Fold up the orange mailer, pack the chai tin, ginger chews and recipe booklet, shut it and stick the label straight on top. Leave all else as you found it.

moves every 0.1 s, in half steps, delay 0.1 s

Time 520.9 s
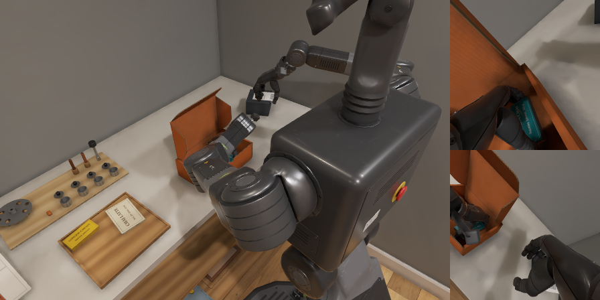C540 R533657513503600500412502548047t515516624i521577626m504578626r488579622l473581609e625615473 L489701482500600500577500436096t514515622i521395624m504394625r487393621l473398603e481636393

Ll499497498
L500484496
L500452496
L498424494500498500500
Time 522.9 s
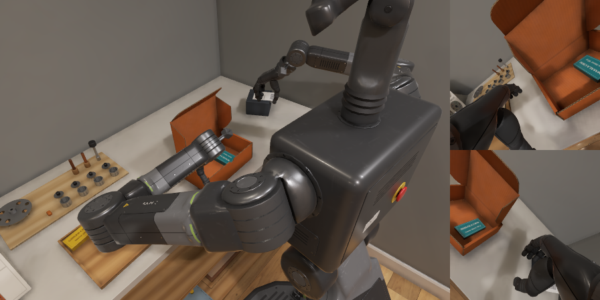C540 R533657513503600500412502548047t515516624i521577626m504578626r488579622l473581609e625614473 L462676424500600500578500437096t515524616i521382617m504381618r487380614l472384594e434627347

L397502460t500507494i500493494m500493494r500493494l499496496
L400502461500496500500t501504497i500497497m500497497r500497498e482468425
L395502461t502506494i500492494m500492494r500493494l498493492
L397502460500496500500t500505495r500495495l498494493
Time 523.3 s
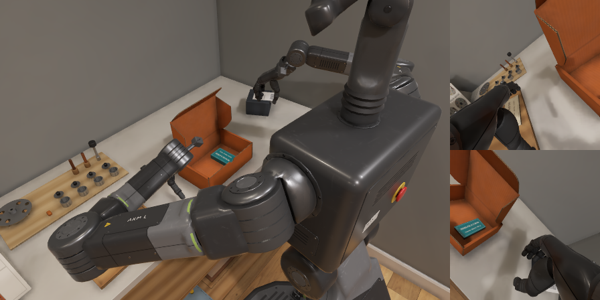C540 R533657513503600500412502548047t515516624i521577626m504578626r488579622l473581609e625614473 L438677415500600499579500439096t515532611i521374611m504374612r487373608l471380589e429620326

L396504458i500496496m500496496l499496495
L397504460500496500500l499497496
L397502460500496500500t500501499
L398502462
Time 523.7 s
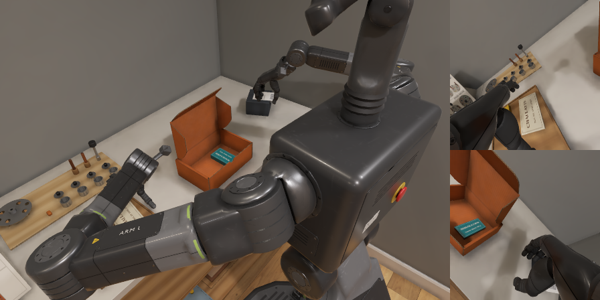C540 R532657513503600500412502548047t515516624i521577626m504578626r488579622l473581609e625614473 L416679407501600499581499441096t515536607i521370607m504370608r487369604l470377585e429616315

L397502460501496502500e500480470
L400504461e500482478
L398502462501496502500e500488485
L400504461500496500500e501494491
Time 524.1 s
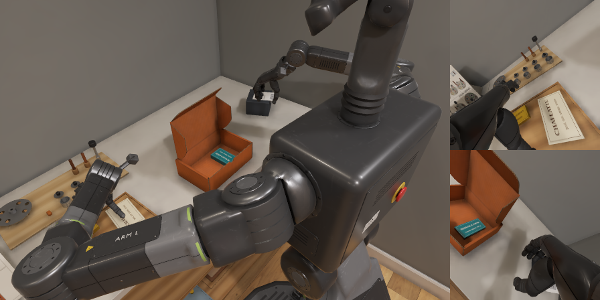C540 R532657513503600500412502548047t515516624i521577626m504578626r488579622l473581609e625615473 L394680399500600499582499443096t515536606i521370607m504370608r487369604l470376585e429613310

L405506463502496499500e499496498
L420518468
L449538480501498502500
L476542490
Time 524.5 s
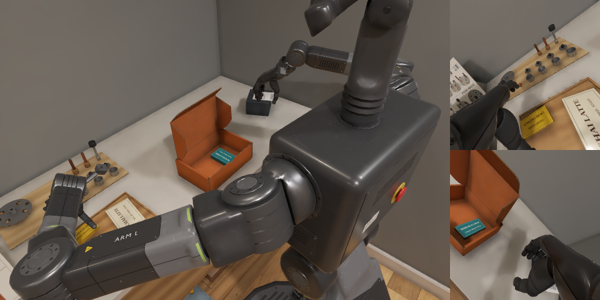C540 R532657513503600500412502548047t515516624i521577626m504578626r488579622l473581609e625615473 L377684393501600500583499444096t515536606i521370607m504370608r487369604l470376585e429613311

L494526496
L501506497
hold
hold
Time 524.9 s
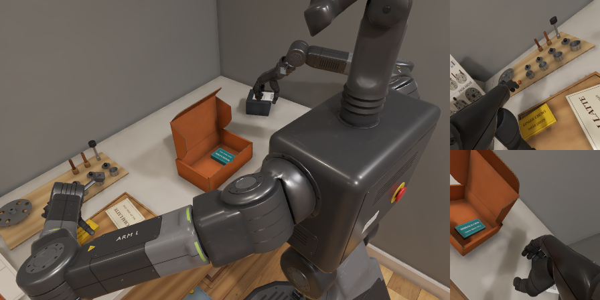C540 R532657513503600500412502548047t515516624i521577626m504578626r488579622l473581609e625614473 L376688393500600500583500445096t515536606i521370607m504370608r487369604l470376585e429615312

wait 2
Lt500499501i500502503m500500501
Lt500493507i500508509m500505506r500503503l500499499
Lt501486512i500517514m500513511r500506506l500503504
Lt500480514i500518513m500516513r500515513l501509510
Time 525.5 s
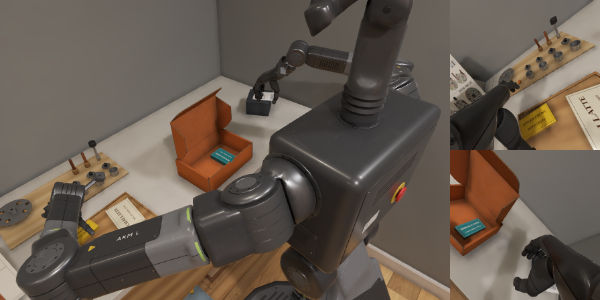C540 R532657513503600500412502548047t515516624i521577626m504578626r488579622l473581609e625615473 L376688393500600500583499445096t515532611i521375613m504373612r487371606l470376585e429615312

Lt502483510i500516509m500517511r500517513l501513512
Lm500512507l502514512
Lt500496502m500507503r500510505l501509507
Ll501505504
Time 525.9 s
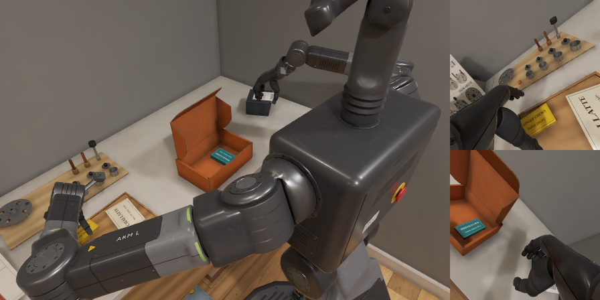C540 R532657513503600500412502548047t515516624i521577626m504578626r488579622l473581609e625615473 L376688393500600500583499445096t517513623i521394624m504392625r487388620l471391599e429615312

Lt499498501i500503501m500503500r500505501l500504503
L502500499t499496501i500504501m500502500r500504500
L502502499t499499500i500504501r500501500l500501501
L502504499t500497501m500501500r500504500l500502501
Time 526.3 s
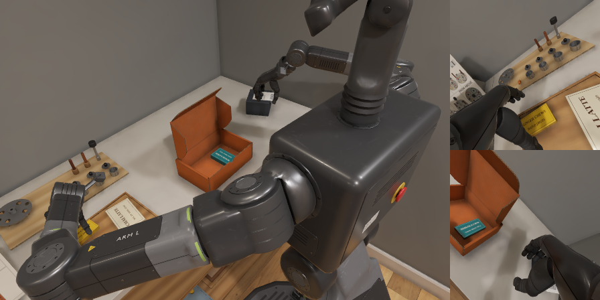C540 R532657513503600500412502548047t515516624i521577626m504578626r488579622l473581609e625615473 L376688393500600500583499445096t515511623i521398625m504395625r487395621l472397603e429615312

L502504499t500492502i500505501m500503500r500506500l500504502
L502506499t500495501i500503500m500504500r500504500l500502501
L502506499t500497500i500504500m500505500r500504500l500501501
L502504499t500498499i500503499m500505500r500504500
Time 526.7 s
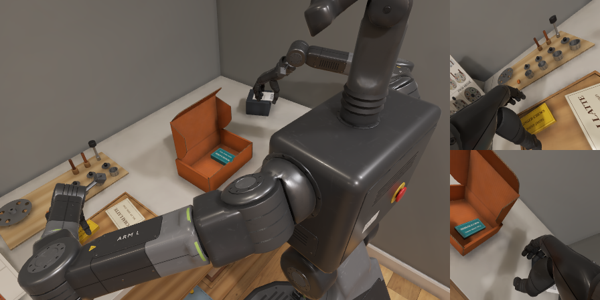C540 R532657513503600500412502548047t515516624i521577626m504578626r488579622l473581609e625615473 L376690393500600500583499445089t515504625i521402626m504398625r487400621l472400605e429616312

L502504499t500497500i500504500m500505500r500505500l501502501
L502504499t500496500i500503500m500505500r500504500l501504502
L502506499t500499500m500501500r500505500l500505502
L502506499t500494500i500504500m500501500r500504500l500506502
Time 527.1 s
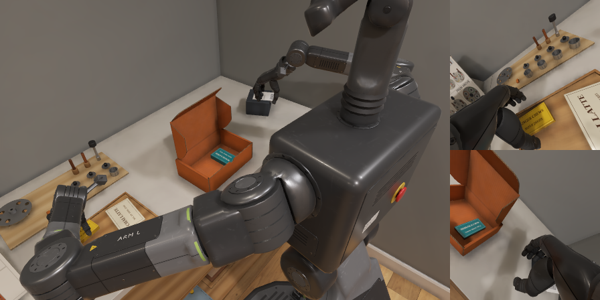C540 R532657513503600500412502548047t515516624i521577626m504578626r488579622l473581609e625615473 L376691393500600500583499445080t515501625i521407625m504405625r487406621l473403606e429617313

L504506498t500498500m500504500r500504500l500502501
L504508498t500496500i500505500m500505500r500504500l500504502
L502510499t500497500i500505500m500505500r500505500l500505502
L502516499t500497500i500504500m500505500l500504501
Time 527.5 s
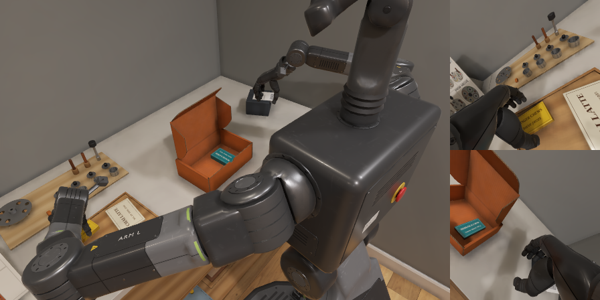C540 R532657513503600500412502548047t515516624i521577626m504578626r488579622l473581609e625615473 L377693393500600500583500445071t515497625i521412625m504409625r488411621l472409608e429618313

L502520499t500497500m500505500l500503500
L502526499501500502500t500497500m500504500
L502530499t500498500i500502500m500501500
L501522497t500493500i500505500m500501500
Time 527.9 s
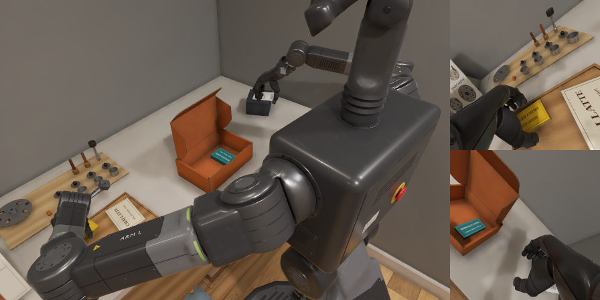C540 R532657513503600500412502548047t515516624i521577626m504578626r488579622l473581609e625615473 L377698393500600500583500445064t515493625i521415625m504414625r488414621l472413609e430620315

L501508497t500498500i501500500
Lt500496500i500503500m500502500r500506500l500505500
L503508497t500491499i500507500m500504500r500508500l500507500
Lt500485499i500510500m500506500
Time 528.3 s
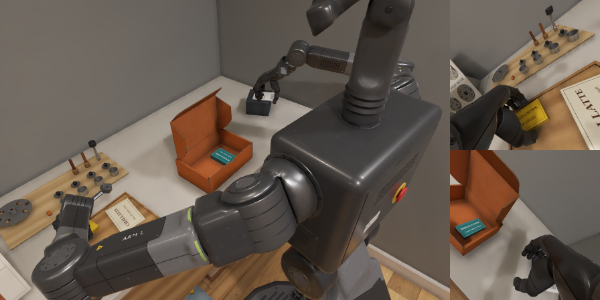C540 R533657513503600500412502548047t515516624i521577626m504578626r488579622l473581609e625615473 L376699394499600501583502445058t515489625i521416625m504415625r488417621l472416609e430621315

R499498498 Lt501485498i500511499m500507500r500504500l500504500
Lt501487498i500513499m500508500r500505500l500505500
Lt501488498i500514499m500507500r500502500l500506500
Lt500488497m500507499r500502500l500505500
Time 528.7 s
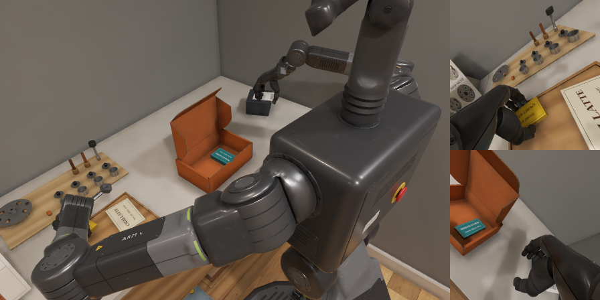C540 R532657513503600500412502548047t515516624i521577626m504578626r488579622l473581609e625615473 L376699394498600501583502445044t516479624i521420625m504421625r487422622l472423609e430621315

Lt500486497i500513499m500507499r500502500
Ll500502500
hold
hold
L506486493
